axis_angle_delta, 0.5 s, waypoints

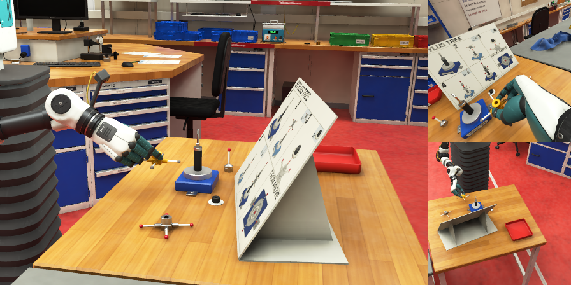R 505 -334 104, 69 41 -60, 51 -86 1, 9, tips 15 30 125, 15 62 126, 7 45 63, -10 42 56, -22 42 51. Base. Camera 619 -1398 437, 2 96 -28, 100 -1 2

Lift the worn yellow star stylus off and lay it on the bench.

position: -2.7 -2.1 -7.7; rotation: 0.13 0.05 -0.99 0.9; gripper: 0.0; thumb: 0.1 0.6 -0.1; index: 0.1 -0.5 -0.1; middle: 0.0 -0.1 0.3; ring: 0.0 0.0 0.2; little: 0.1 -0.1 0.2
base: 0.0 0.0 0.0
